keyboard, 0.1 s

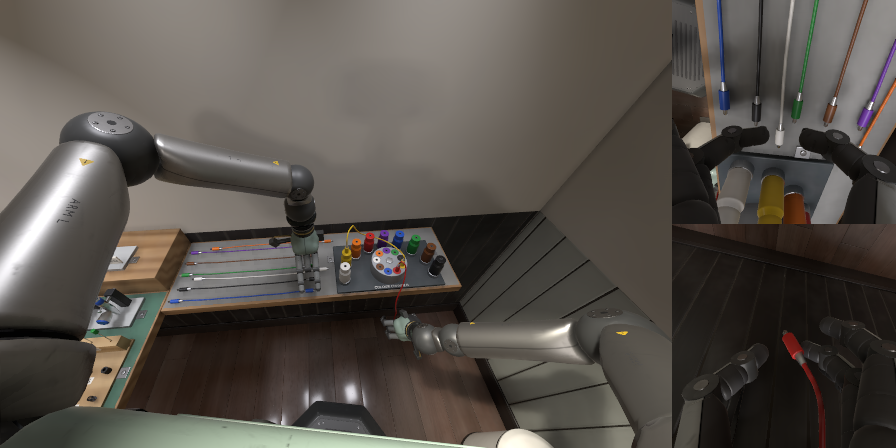R 229 873 333, -9 84 53, -93 11 -34, 29, tips 0 -24 145, 23 41 147, 0 22 147, -23 41 147. L -88 604 415, 0 100 0, -15 0 99, 25, tips 0 22 129, 23 -103 129, 0 -20 131, -23 -102 129. Base. Camera 1513, 0 72 69, 100 0 0

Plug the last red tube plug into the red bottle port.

R> a3 r1 s2 i3 l2
